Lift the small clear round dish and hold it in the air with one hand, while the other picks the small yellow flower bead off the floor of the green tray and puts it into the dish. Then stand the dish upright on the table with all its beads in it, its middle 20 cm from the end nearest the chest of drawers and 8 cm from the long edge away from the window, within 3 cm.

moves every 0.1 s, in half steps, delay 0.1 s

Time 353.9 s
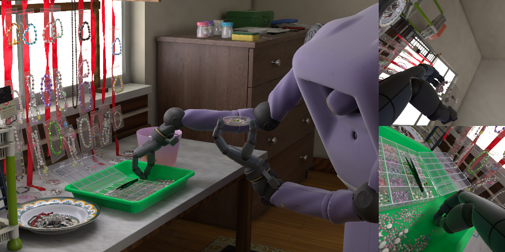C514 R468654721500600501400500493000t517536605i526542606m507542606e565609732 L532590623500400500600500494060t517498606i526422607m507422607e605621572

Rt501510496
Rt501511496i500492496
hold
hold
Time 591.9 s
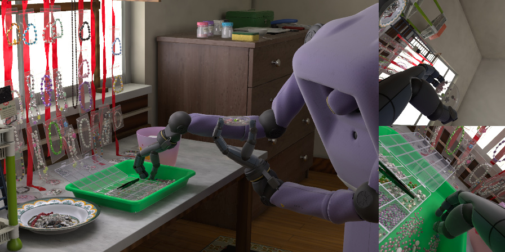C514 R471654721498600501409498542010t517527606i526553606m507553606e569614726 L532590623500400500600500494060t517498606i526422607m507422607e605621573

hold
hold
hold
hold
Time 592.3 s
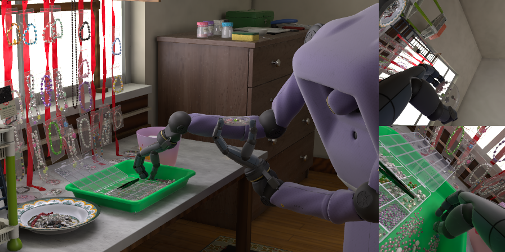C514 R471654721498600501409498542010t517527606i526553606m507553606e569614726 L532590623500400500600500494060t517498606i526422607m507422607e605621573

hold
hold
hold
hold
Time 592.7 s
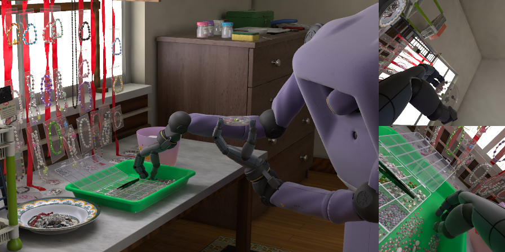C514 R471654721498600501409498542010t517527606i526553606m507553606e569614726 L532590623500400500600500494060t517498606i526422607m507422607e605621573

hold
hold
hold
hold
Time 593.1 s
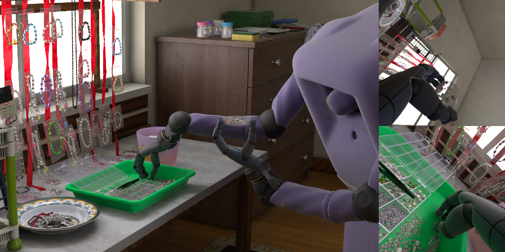C514 R471654721498600501409498542010t517527606i526553606m507553606e569614726 L532590623500400500600500494060t517498606i526422607m507422607e605621573

hold
hold
hold
hold
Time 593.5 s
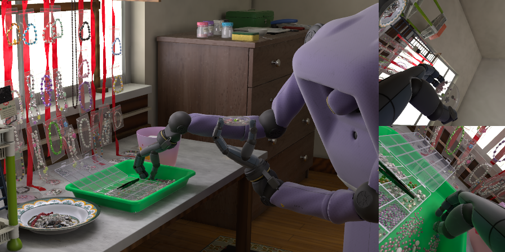C514 R471654721498600501409498542010t517527606i526553606m507553606e569614726 L532590623500400500600500494060t517498606i526422607m507422607e605621573

hold
hold
hold
hold
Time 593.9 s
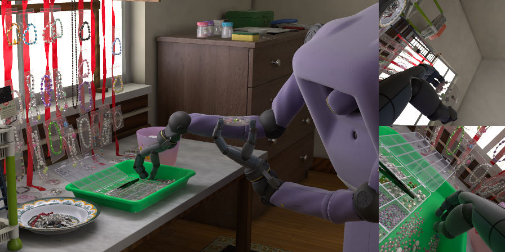C514 R471654721498600501409498542010t517527606i526553606m507553606e569614726 L532590623500400500600500494060t517498606i526422607m507422607e605621573

R502502499500498500500
hold
R502502499
hold
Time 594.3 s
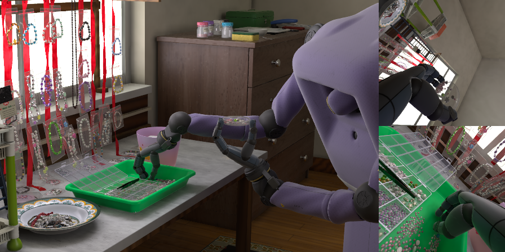C514 R471654721498600501409498541010t517527606i526553606m507553606e569614727 L532590623500400500600500494060t517498606i526422607m507422607e605621573

Rt500503500i500499500m500499500
hold
hold
Ri500499500m500499500
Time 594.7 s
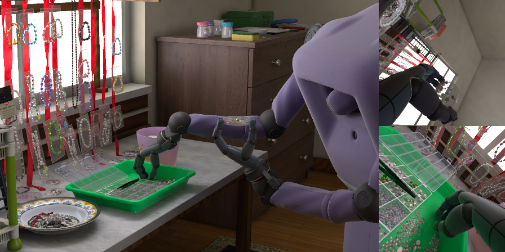C514 R471654721498600501409498541007t517529606i526553606m507553606e569614726 L532590623500400500600500494060t517498606i526422607m507422607e605621573

Rt500502500
hold
Rt500501500
Rt500499500i500498500m500498500
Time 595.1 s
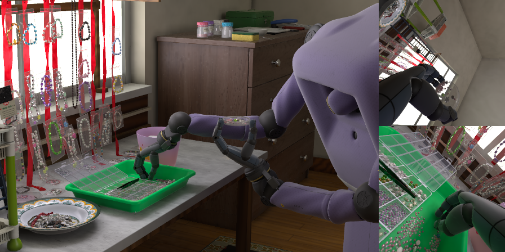C514 R471654721498600501409498541005t517531606i526552606m507552606e569614726 L532590623500400500600500494060t517498606i526422607m507422607e605621573

hold
hold
hold
hold
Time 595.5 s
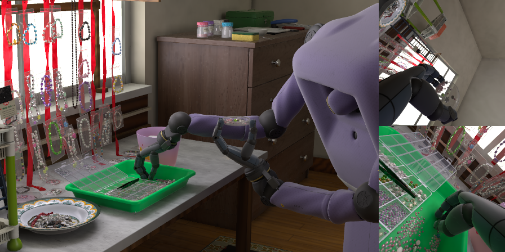C514 R471654721498600501409498541004t517530606i526550606m507550606e569614726 L532590623500400500600500494060t517498606i526422607m507422607e605621573

hold
hold
hold
hold
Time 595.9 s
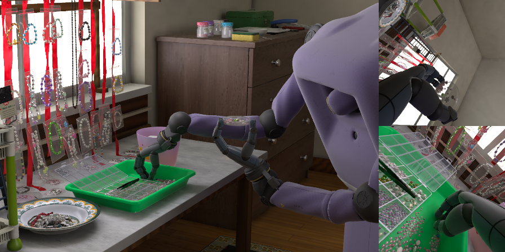C514 R471654721498600501409498541004t517530606i526550606m507550606e569614726 L532590623500400500600500494060t517498606i526422607m507422607e605621573

hold
hold
hold
hold
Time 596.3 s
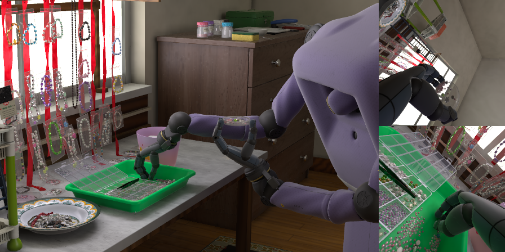C514 R471654721498600501409498541004t517530606i526550606m507550606e569614726 L532590623500400500600500494060t517498606i526422607m507422607e605621573

hold
hold
hold
hold
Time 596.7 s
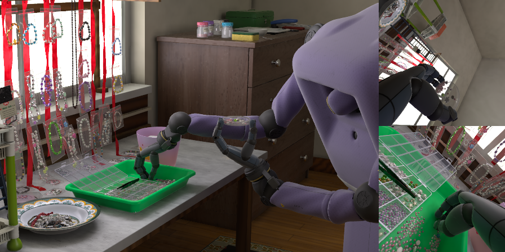C514 R471654721498600501409498541004t517530606i526550606m507550606e569614726 L532590623500400500600500494060t517498606i526422607m507422607e605621573

hold
hold
hold
hold
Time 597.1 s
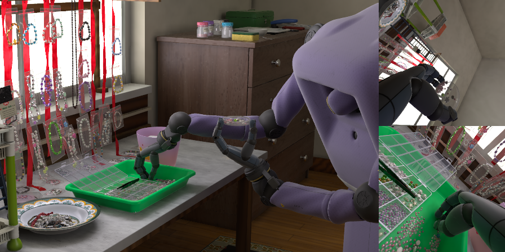C514 R471654721498600501409498541004t517530606i526550606m507550606e569614726 L532590623500400500600500494060t517498606i526422607m507422607e605621573

hold
hold
hold
hold
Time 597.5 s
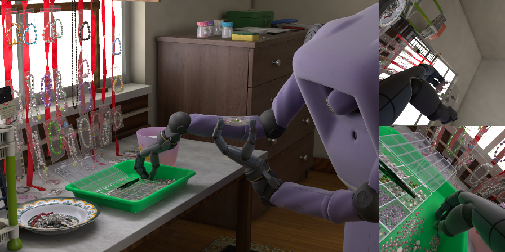C514 R471654721498600501409498541004t517530606i526550606m507550606e569614726 L532590623500400500600500494060t517498606i526422607m507422607e605621573

hold
hold
hold
hold
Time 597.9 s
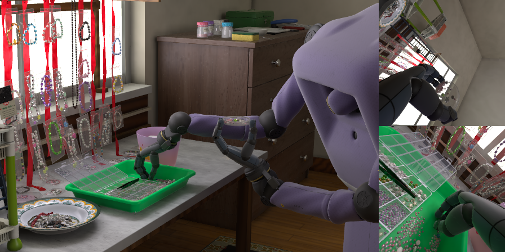C514 R471654721498600501409498541004t517530606i526550606m507550606e569614726 L532590623500400500600500494060t517498606i526422607m507422607e605621573

hold
hold
hold
hold
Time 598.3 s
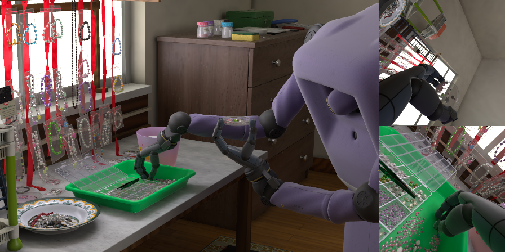C514 R471654721498600501409498541004t517530606i526550606m507550606e569614726 L532590623500400500600500494060t517498606i526422607m507422607e605621573

hold
hold
hold
hold
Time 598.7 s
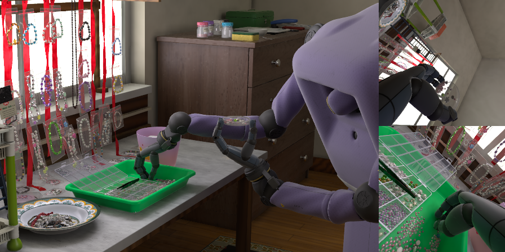C514 R471654721498600501409498541004t517530606i526550606m507550606e569614726 L532590623500400500600500494060t517498606i526422607m507422607e605621573

hold
hold
hold
hold
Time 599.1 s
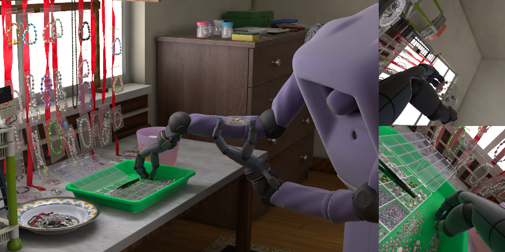C514 R471654721498600501409498541004t517530606i526550606m507550606e569614726 L532590623500400500600500494060t517498606i526422607m507422607e605621573

hold
hold
hold
hold
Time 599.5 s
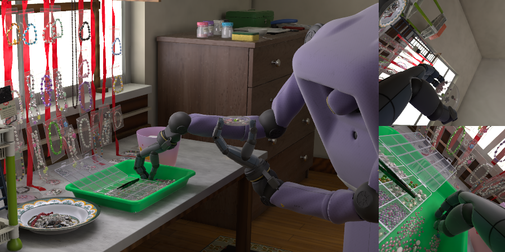C514 R471654721498600501409498541004t517530606i526550606m507550606e569614726 L532590623500400500600500494060t517498606i526422607m507422607e605621573

hold
hold
hold
hold
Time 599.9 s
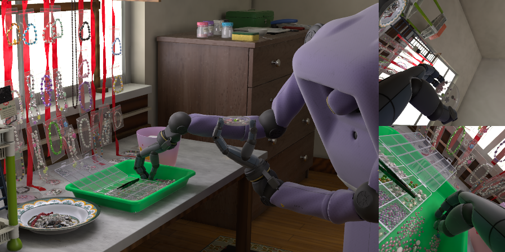C514 R471654721498600501409498541004t517530606i526550606m507550606e569614726 L532590623500400500600500494060t517498606i526422607m507422607e605621573

hold
hold
hold
hold
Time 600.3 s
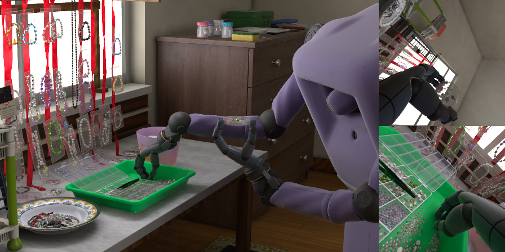C514 R471654721498600501409498541004t517530606i526550606m507550606e569614726 L532590623500400500600500494060t517498606i526422607m507422607e605621573

hold
hold
hold
hold
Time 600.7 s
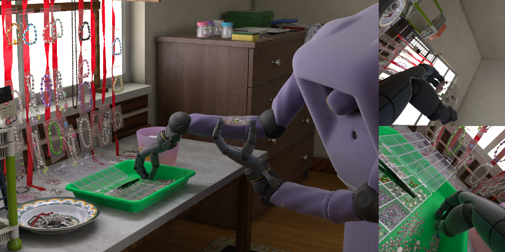C514 R471654721498600501409498541004t517530606i526550606m507550606e569614726 L532590623500400500600500494060t517498606i526422607m507422607e605621573

hold
hold
hold
hold
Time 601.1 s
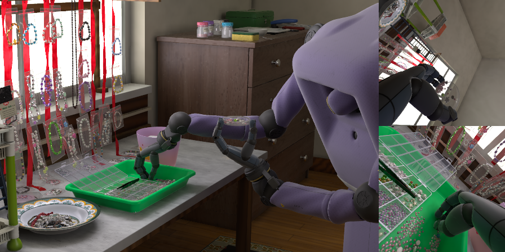C514 R471654721498600501409498541004t517530606i526550606m507550606e569614726 L532590623500400500600500494060t517498606i526422607m507422607e605621573

hold
hold
hold
hold
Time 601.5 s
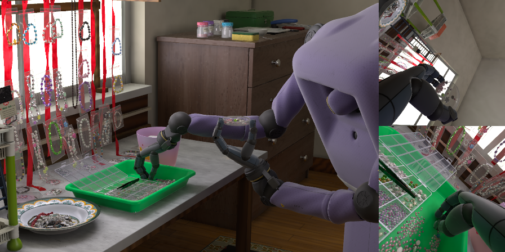C514 R471654721498600501409498541004t517530606i526550606m507550606e569614726 L532590623500400500600500494060t517498606i526422607m507422607e605621573

hold
hold
hold
hold
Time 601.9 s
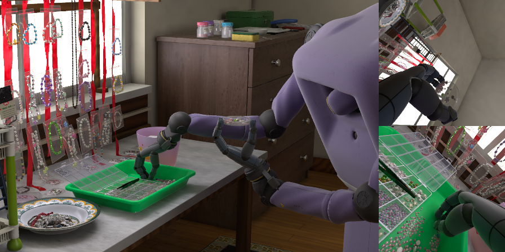C514 R471654721498600501409498541004t517530606i526550606m507550606e569614726 L532590623500400500600500494060t517498606i526422607m507422607e605621573

hold
hold
hold
hold
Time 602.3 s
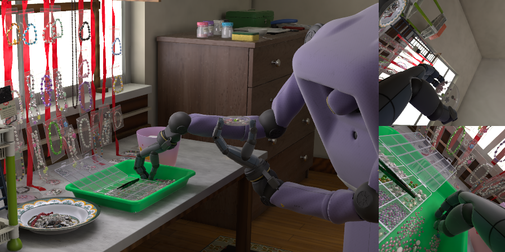C514 R471654721498600501409498541004t517530606i526550606m507550606e569614726 L532590623500400500600500494060t517498606i526422607m507422607e605621573

hold
hold
hold
hold
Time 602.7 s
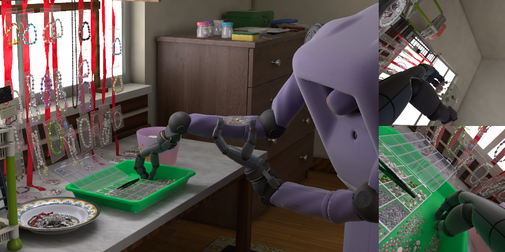C514 R471654721498600501409498541004t517530606i526550606m507550606e569614726 L532590623500400500600500494060t517498606i526422607m507422607e605621573

hold
hold
hold
hold
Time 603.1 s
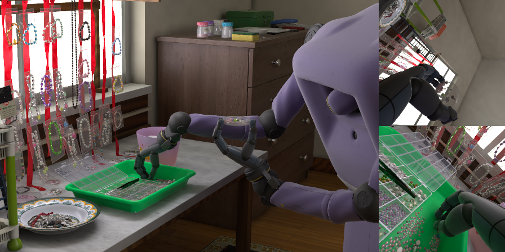C514 R471654721498600501409498541004t517530606i526550606m507550606e569614726 L532590623500400500600500494060t517498606i526422607m507422607e605621573

hold
Rt500501500i500499500m500499500
hold
hold
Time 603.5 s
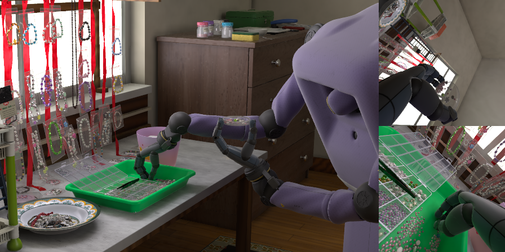C514 R471654721498600501409498541003t517530606i526550606m507550606e569614726 L532590623500400500600500494060t517498606i526422607m507422607e605621573

hold
hold
hold
hold
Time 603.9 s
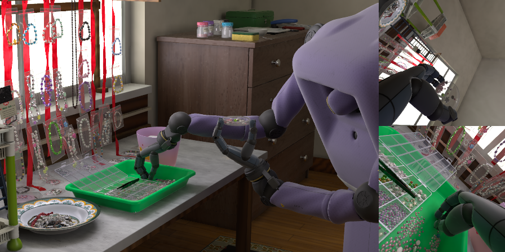C514 R471654721498600501409498541002t517531606i526549606m507549606e569614726 L532590623500400500600500494060t517498606i526422607m507422607e605621573

hold
hold
hold
hold
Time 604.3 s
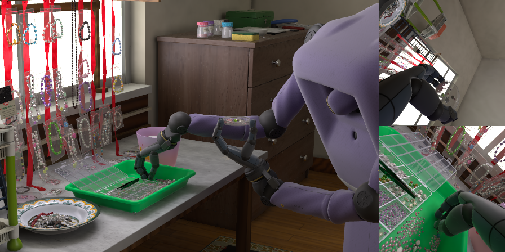C514 R471654721498600501409498541002t517531606i526549606m507549606e569614726 L532590623500400500600500494060t517498606i526422607m507422607e605621573

hold
hold
hold
hold
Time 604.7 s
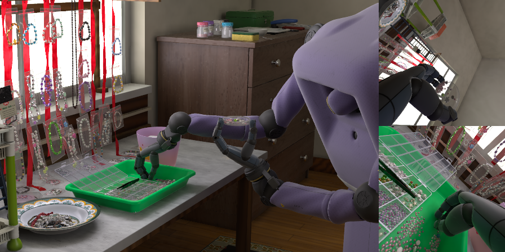C514 R471654721498600501409498541002t517531606i526549606m507549606e569614726 L532590623500400500600500494060t517498606i526422607m507422607e605621573

hold
hold
hold
hold
